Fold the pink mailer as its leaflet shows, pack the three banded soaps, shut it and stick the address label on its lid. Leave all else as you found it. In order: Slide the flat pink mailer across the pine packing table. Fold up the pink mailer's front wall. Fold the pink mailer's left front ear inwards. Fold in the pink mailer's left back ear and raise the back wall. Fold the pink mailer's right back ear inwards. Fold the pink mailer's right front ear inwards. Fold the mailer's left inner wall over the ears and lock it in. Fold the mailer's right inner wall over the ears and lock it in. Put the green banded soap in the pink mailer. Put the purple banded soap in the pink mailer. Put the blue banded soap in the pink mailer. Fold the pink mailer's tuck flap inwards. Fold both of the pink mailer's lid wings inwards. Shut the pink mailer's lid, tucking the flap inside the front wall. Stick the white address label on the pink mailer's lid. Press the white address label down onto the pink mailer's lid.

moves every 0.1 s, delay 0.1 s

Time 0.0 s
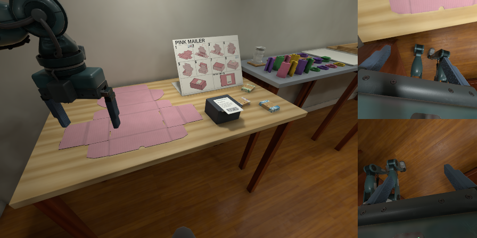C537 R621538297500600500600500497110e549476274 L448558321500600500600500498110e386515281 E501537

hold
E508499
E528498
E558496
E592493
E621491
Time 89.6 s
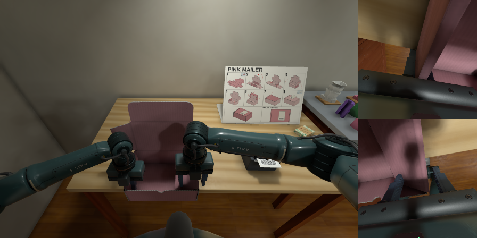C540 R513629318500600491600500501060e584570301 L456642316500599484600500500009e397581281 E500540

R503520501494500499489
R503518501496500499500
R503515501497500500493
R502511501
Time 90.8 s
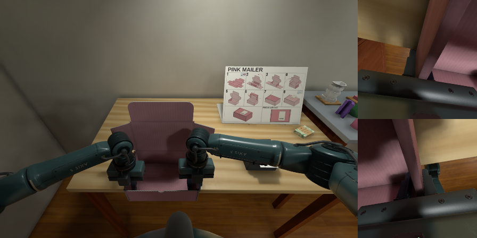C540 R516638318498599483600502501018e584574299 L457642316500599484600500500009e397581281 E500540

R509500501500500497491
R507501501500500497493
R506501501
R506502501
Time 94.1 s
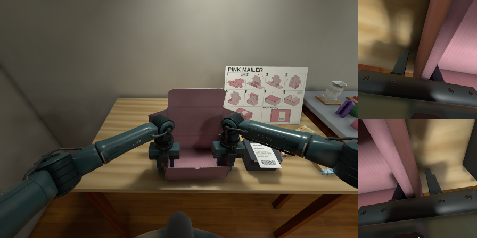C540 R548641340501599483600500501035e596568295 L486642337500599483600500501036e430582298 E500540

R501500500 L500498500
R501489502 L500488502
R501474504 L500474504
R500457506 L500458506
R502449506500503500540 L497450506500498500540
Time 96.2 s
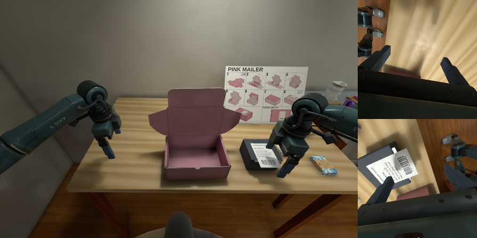C540 R585611329496600497474496403109e626553268 L443611346502600500482501598110e397571288 E500540

R522496492501532497500 L519498504500490501500e510492512
R517497494501526497500
R510499497501515498500
R504499499500506499500
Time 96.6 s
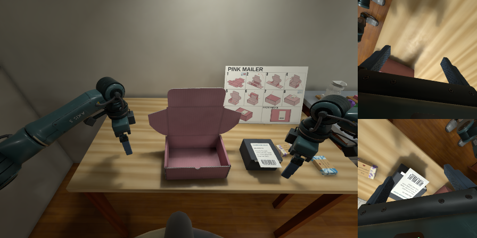C540 R594610326499600500433499426109e630550261 L451610348500600500465500594110e403569293 E500540

hold
hold
hold
hold
R500500499
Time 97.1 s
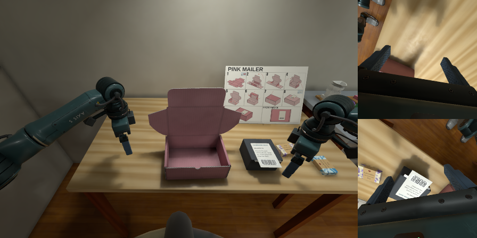C540 R595609325500600500429500429109e630550260 L451610348500600500466500594110e403569293 E500540

hold
hold
hold
L500500503500499500500
L500500504500498500500
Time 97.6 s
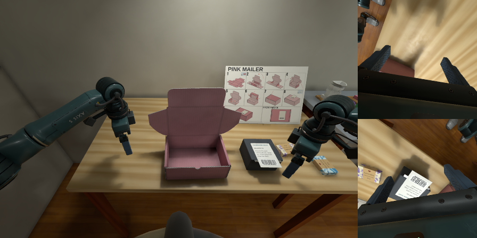C540 R595609325500600500429500429109e630550260 L451610348500600500466500594110e403570293 E500540

L501500503
hold
L500500501
hold
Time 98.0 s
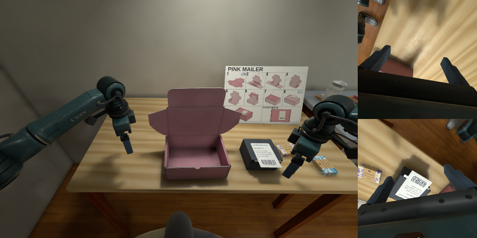C540 R595609325500600500429500429109e630550260 L451610349500600500464500593110e404569293 E500540

hold
B500498503
B500494509
B501488516
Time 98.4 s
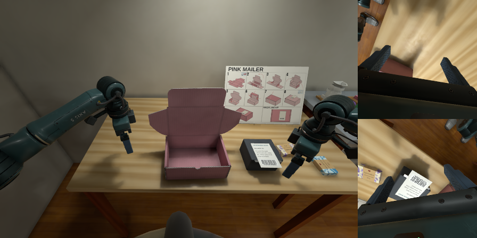C540 R595609325500600500429500429109e630550260 L451610349500600500464500593110e404569294 E500540

B502483523
B503478529
B503474535
B504471540
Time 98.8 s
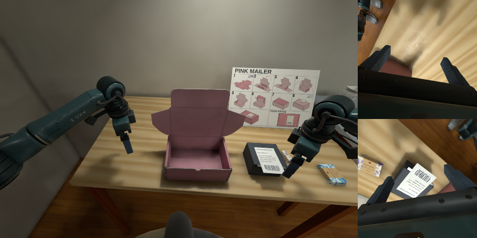C540 R595609325500600500429500429109e629550258 L451610349500600500464500593110e403569295 E500540

B504468544
B505466547
B505464550
B506462552
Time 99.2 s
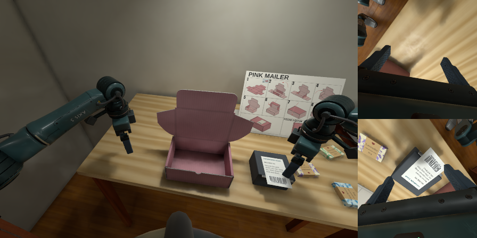C540 R595609325500600500429500429109e629550258 L451610349500600500464500593110e403569295 E500540

B506461553
B505461553
B505463552
B505464550
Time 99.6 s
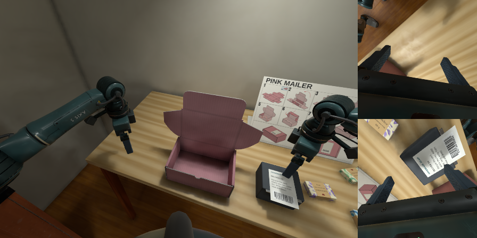C540 R595609325500600500429500429109e629550258 L451610349500600500464500593110e403569295 E500540

B505466547
B504468544
B504472539
B503475534
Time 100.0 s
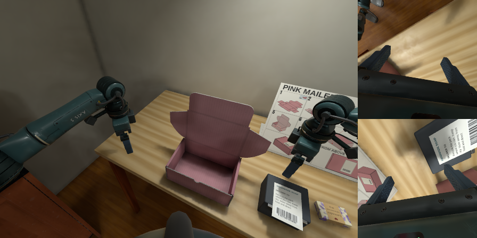C540 R595609325500600500429500429109e629550258 L451610349500600500464500593110e403569295 E500540

B503479528
B502484522
B501489516
B500494509
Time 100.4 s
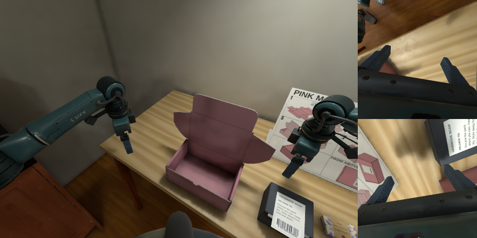C540 R595610325500600500429500429109e630550259 L451610349500600500464500593110e403569294 E500540

hold
hold
hold
hold
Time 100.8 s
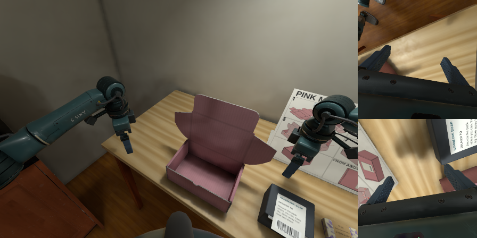C540 R595609325500600500429500429109e630550260 L451610349500600500464500593110e404569293 E500540

hold
R513500494500505500500
R528501486500510500500
R543501479500515500500
R551502475500518500500
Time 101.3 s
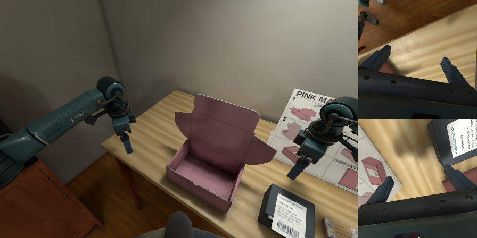C540 R601610322500600500425500434109e632548256 L451610349500600500464500593110e404569293 E500540

R557502472500520500500
R558502471500521500500
R558501471500521500500
R558502472500521500500
